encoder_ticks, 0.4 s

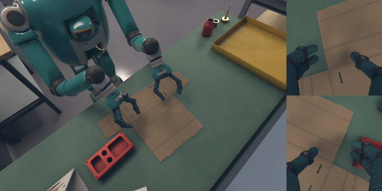R joints 49 13 -12 99 9 -89 94, 621 -116 73, 68 10 -73, 33 -93 18, 61, tips 0 -40 146, 12 39 146, -12 39 146. L joints 50 3 -6 91 2 -84 82, 645 95 57, 68 -11 -73, -39 -90 -22, 62, tips 0 40 145, 12 -39 146, -12 -39 146. Torso joints 473. Base. Camera 888 -248 716, -42 32 -85, 67 74 -6
2601,2192,1910,3174,2154,1034,3119,61,0,-40,146,12,39,146,-12,39,146,2617,2088,1985,3080,2073,1090,2986,62,0,40,145,12,-39,146,-12,-39,146,473,0,0,2048

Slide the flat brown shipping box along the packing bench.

2657,2134,2014,3075,2205,944,3223,62,0,-40,146,12,39,146,-12,39,146,2709,2053,2116,2964,2107,986,3115,62,0,40,146,12,-39,147,-12,-39,147,473,0,0,2048
